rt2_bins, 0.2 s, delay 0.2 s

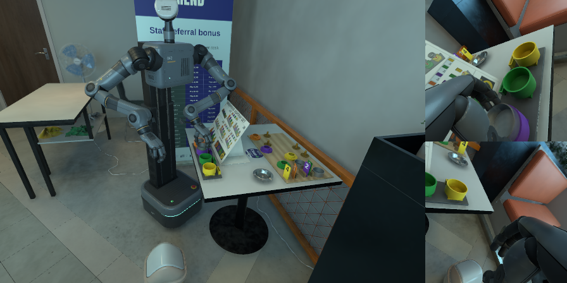R 374 -369 879, -1 -2 -100, 100 9 -1, 34, tips 17 22 123, 26 72 125, 6 72 124, -13 40 67. L 383 -44 828, 1 1 -100, -99 -16 -2, 56, tips 17 -8 123, 27 -81 125, 6 -81 124, -14 -43 56. Base. Camera 1171 -895 1484, -56 68 -48, 75 66 5

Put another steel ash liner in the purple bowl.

0 128 128 128 128 128 128 163 128 128 128 128 128 128 128 128 128 128 128 128 128 128 127 128 128 128 145 128 128 128 128 128 128 128 128 128 128 128 128 128 128 128
